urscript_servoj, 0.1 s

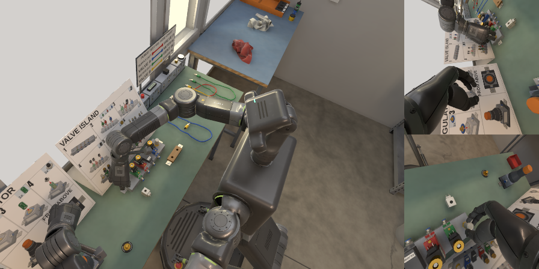R joints 83 -3 -92 67 95 -74 -49, 431 116 66, 15 -31 -94, -44 83 -35, 13, tips 15 33 124, 24 61 125, 6 61 125, -10 40 59, -21 40 54. L joints 74 88 -65 110 105 -53 -62, 451 394 219, 45 18 -88, -35 94 1, 21, tips 15 -29 124, 24 -65 125, 7 -65 125, -10 -40 66, -21 -39 60. Torso joints 290. Base. Camera 91 487 1065, 14 -59 -79, -89 -43 17
servoj([1.4473, -0.0590, -1.6040, 1.1730, 1.6550, -1.2957, -0.8574]) # right
rq_move(220) # right
set_thumb([0.015, 0.033, 0.124]) # right
set_index([0.024, 0.061, 0.125]) # right
set_middle([0.006, 0.061, 0.125]) # right
set_ring([-0.010, 0.040, 0.059]) # right
set_little([-0.021, 0.040, 0.054]) # right
servoj([1.2930, 1.5378, -1.1401, 1.9124, 1.8327, -0.9289, -1.0858]) # left
rq_move(199) # left
set_thumb([0.015, -0.029, 0.124]) # left
set_index([0.024, -0.065, 0.125]) # left
set_middle([0.007, -0.065, 0.125]) # left
set_ring([-0.010, -0.040, 0.066]) # left
set_little([-0.021, -0.039, 0.060]) # left
set_torso([0.290])
set_base([0.000, 0.000, 0.0000])

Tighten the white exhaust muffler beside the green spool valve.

servoj([1.4628, -0.0072, -1.6314, 1.2783, 1.5345, -1.1905, -0.2995]) # right
rq_move(255) # right
set_thumb([0.018, 0.054, 0.116]) # right
set_index([0.022, 0.052, 0.122]) # right
set_middle([0.006, 0.052, 0.121]) # right
set_ring([-0.010, 0.041, 0.057]) # right
set_little([-0.021, 0.041, 0.053]) # right
servoj([1.2930, 1.5385, -1.1399, 1.9118, 1.8335, -0.9292, -1.0868]) # left
set_thumb([0.016, -0.029, 0.124]) # left
set_middle([0.006, -0.064, 0.126]) # left
set_base([0.000, 0.000, 0.0001])
